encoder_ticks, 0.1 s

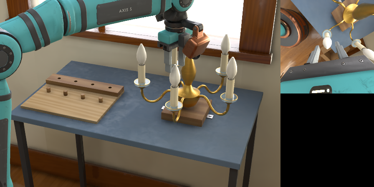R joints 37 4 88 0 88 80, 574 -388 271, 1 0 -100, 89 -45 1, 51. Base. Camera -699 -711 912, 82 28 -49, 32 -95 -1
2471,2096,3045,2049,3044,2953,51,0,0,2048

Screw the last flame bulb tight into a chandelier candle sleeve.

2466,2080,3030,2030,3047,2884,51,0,0,2048
